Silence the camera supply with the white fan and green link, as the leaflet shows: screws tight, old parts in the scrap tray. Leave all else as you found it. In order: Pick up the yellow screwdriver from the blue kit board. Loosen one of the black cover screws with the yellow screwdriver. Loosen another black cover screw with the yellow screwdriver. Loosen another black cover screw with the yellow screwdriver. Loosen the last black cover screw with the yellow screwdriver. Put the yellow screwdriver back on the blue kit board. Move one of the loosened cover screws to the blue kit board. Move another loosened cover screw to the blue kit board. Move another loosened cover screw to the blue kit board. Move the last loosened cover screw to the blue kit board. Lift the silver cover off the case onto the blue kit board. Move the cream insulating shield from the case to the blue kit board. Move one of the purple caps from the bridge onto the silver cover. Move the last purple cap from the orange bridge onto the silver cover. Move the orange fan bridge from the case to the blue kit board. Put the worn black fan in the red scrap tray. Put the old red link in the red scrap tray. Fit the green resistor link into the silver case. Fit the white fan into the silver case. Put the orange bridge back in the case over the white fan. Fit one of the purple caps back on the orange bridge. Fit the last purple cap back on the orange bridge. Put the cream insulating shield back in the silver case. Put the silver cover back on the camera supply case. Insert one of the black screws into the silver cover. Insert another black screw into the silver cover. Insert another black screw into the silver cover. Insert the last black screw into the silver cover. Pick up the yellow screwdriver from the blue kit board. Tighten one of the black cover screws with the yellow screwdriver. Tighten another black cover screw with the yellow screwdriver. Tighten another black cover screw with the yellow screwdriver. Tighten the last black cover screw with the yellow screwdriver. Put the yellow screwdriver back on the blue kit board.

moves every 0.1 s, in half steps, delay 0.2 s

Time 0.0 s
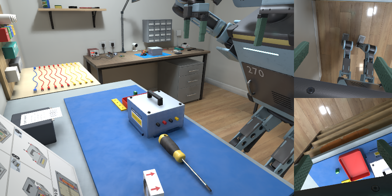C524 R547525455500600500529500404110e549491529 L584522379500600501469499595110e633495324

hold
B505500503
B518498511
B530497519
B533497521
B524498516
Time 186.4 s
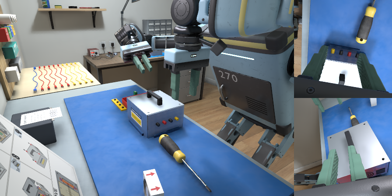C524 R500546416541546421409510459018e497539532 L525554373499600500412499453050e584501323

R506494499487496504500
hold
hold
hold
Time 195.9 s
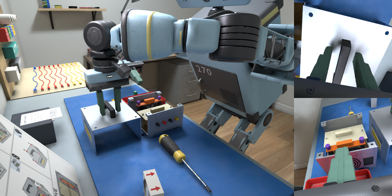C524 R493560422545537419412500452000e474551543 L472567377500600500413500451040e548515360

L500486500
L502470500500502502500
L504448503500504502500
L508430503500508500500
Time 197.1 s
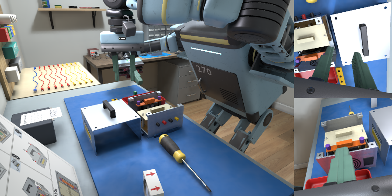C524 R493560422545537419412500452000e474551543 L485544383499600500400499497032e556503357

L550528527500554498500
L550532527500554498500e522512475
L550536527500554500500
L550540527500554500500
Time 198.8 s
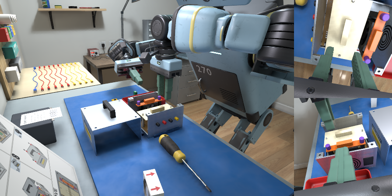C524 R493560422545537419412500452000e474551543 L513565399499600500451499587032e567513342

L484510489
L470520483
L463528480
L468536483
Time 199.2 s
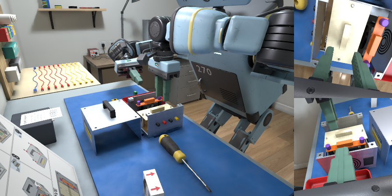C524 R493560422545537419412500452000e474551543 L511566397499600500451499587032e566514343

L480538486
L491534492
L496524499
L500512502
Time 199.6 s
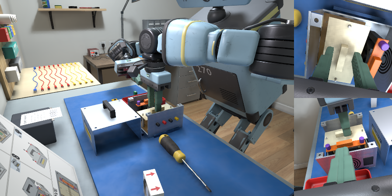C524 R493560422545537419412500452000e474551543 L505574394500600500451500587032e564519343

hold
hold
L500500498500500500468
hold
hold
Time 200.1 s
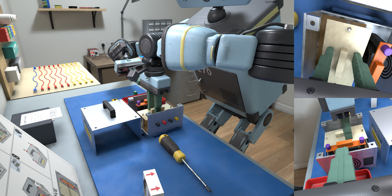C524 R493560422545537419412500452000e474551543 L505576394499600500451499587032e564520343

hold
hold
hold
hold
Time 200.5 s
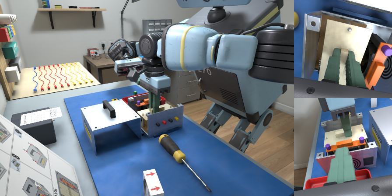C524 R493560422545537419412500452000e474551543 L505576394499600500451500587011e564520343

hold
L500492500
L500486500
L500482500
L500484500
L500490500
hold
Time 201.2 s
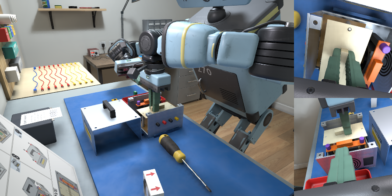C524 R493560422545537419412500452000e474551543 L505574394499600500451499587011e564519343

hold
L500488500e502486502
L500474500
L499454496
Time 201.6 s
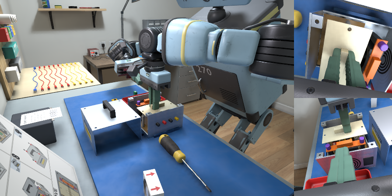C524 R493560422545537419412500452000e474551543 L505573394499600500451499587011e564519343

L496442485
L487450455
L478468425
L474490404
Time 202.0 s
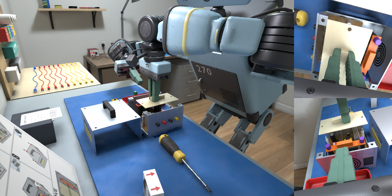C524 R493560422545537419412500452000e474551543 L504563392499600500451499587011e565514344

L471508396
L471526394
L470540400e508520491
L473556408
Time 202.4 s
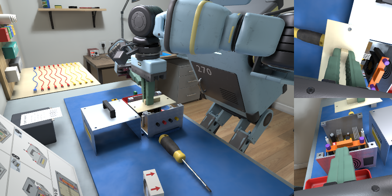C524 R493560422545537419412500452000e474551543 L499560373500600501451499587011e569515340

L477566419
L482572438
L487576459
L491568478
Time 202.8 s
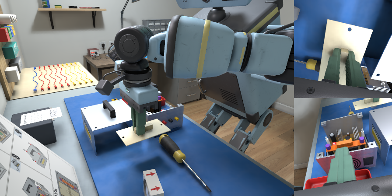C524 R493560422545537419412500452000e474551543 L493572352500600501451499587011e570521339

L497556493
L498540500
L500526500
L500512500
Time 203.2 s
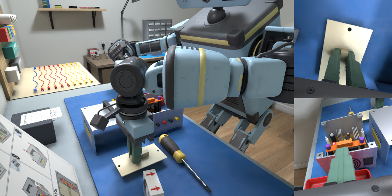C524 R493560422545537419412500452000e474551543 L491586346500600500451500587011e569529338

hold
hold
L500504500500500500521
hold
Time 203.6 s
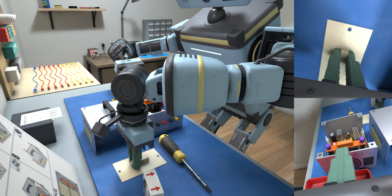C524 R493560422545537419412500452000e474551543 L491589346499600500451500587011e568530338

hold
hold
L502496500
L502484500
L500460502500500500489
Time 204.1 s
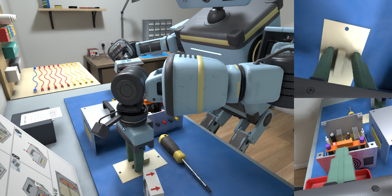C524 R493560422545537419412500452000e474551543 L491590346499600500451500587031e568530338

L499438508
L500426522e497460506
L501426541e495458507
L500432563e492462513
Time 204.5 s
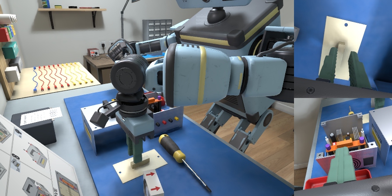C524 R493560422545537419412500452000e474551543 L491582346499600500451500587021e569527339

L500440585
L499446601
L500454609
L501466612
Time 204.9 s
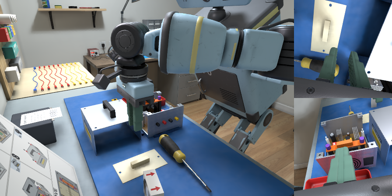C524 R493560422545537419412500452000e474551543 L491567360499600500451500587021e567518341

L501476614
L500490609e461482540
L499502599e465484539
L500512573
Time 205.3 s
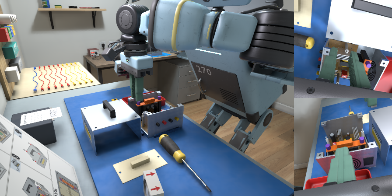C524 R493560422545537419413500452000e474551543 L491558385499600500451500587021e559513348

L499520542
L499518516
hold
L500502500
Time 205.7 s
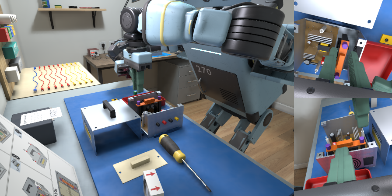C524 R493560422545537419412500452000e474551543 L491560401500600500451500587021e553512355

hold
hold
R493502491 L500500500
R487504480
R476508461
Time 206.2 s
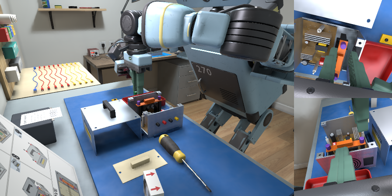C524 R493560422545537419412500452000e474551543 L491562402500600500451500587021e553512355

R466512448e490506450 L500502500
R465514445e491504446 L500510500
R470514450500502500500 L500522502
R483520467 L500536502
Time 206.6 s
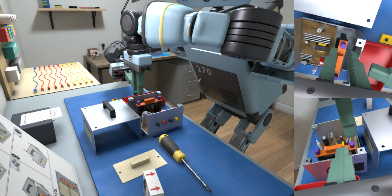C524 R488562414545537419413500451000e472552535 L491562402500600500451500587021e553512355

R495526483 L500546502
R501524492 L500540502
R505518495 L500528502
R505514497 L502514500
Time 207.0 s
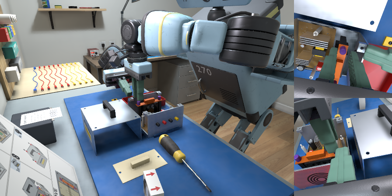C524 R484566407544537419412500452000e472555527 L491569402500600500451500587021e552516354

hold
hold
L498500498500500500479
hold
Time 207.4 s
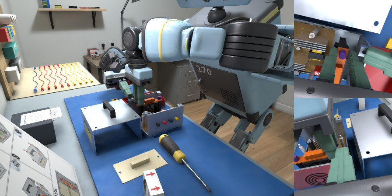C524 R484567406544536418412499453000e472556527 L492573403499600500451500587021e552518354

hold
hold
hold
hold
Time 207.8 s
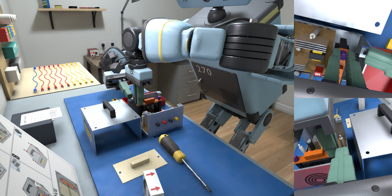C524 R484567406544536418412499453000e472556527 L492573402500600500451500587011e552518354

L498496502
L498492502
L498486500
L498480500
L498474500
L498486500
hold
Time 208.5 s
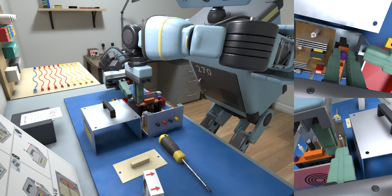C524 R484567406544536418412499453000e472556527 L492570403499600500451500587011e552517354

hold
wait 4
L499502496
hold
hold
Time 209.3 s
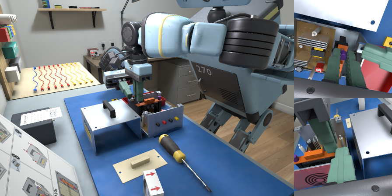C524 R484567406544536418412499453000e472556527 L491569403499600500451500587011e552517354

hold
L500488500
L499472496
L494452485
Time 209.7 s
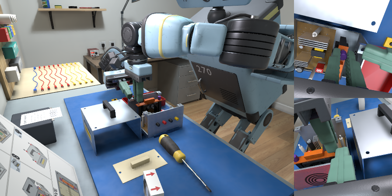C524 R484567406544536418412499453000e472556527 L491569402500600500451500587011e552517354

L487442467
R502504500 L476450437
R501494506 L466470411
R511482518 L465504409e510504489
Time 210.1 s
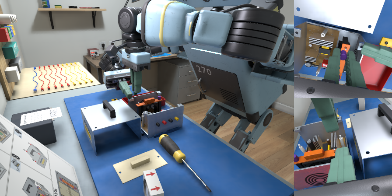C524 R484567406544536418412499452000e472556527 L489558397499600500451500587011e553513354

R532472530 L470536424
R553482537 L483554457
R568494540 L495556483
R575500539 L499544496
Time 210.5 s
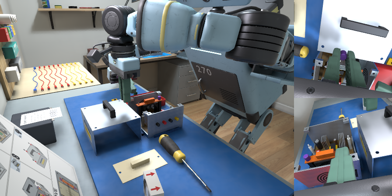C524 R489563411544537418412500452000e472553531 L483561379500600500451499587011e555514352

R573500539e504480537 L500528500
R565502533 L500514502
R555506525
R533518512
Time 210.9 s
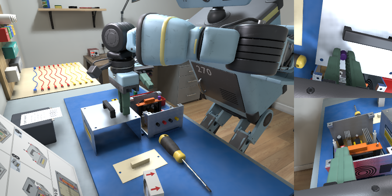C524 R505563419544537418412500453000e473550540 L482569378499600500451500587011e555519351

R514528500
R505526493
R504518490
R503516492
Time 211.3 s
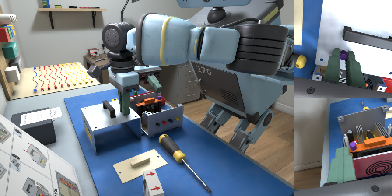C524 R511567421544537418412500452000e473549542 L482569378499600500451500587011e555519351

hold
hold
L500506500502500498510
hold
